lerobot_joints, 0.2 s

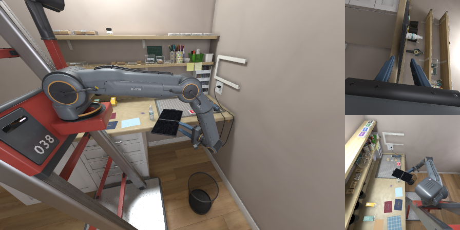R joints 2 89 69 -123 -103 109, 483 210 811, -54 84 0, 1 0 100, 49. Torso joints 737. Camera 262 -495 1351, 19 84 -51, 97 -23 -1
{"j1.pos": 1.7, "j2.pos": 89.0, "j3.pos": 68.9, "j4.pos": -122.5, "j5.pos": -102.5, "j6.pos": 108.9, "grip.pos": 38, "t1.pos": 737.1}

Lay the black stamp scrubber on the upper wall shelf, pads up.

{"j1.pos": 0.1, "j2.pos": 88.1, "j3.pos": 71.6, "j4.pos": -121.3, "j5.pos": -101.0, "j6.pos": 107.6, "grip.pos": 34, "t1.pos": 737.1}
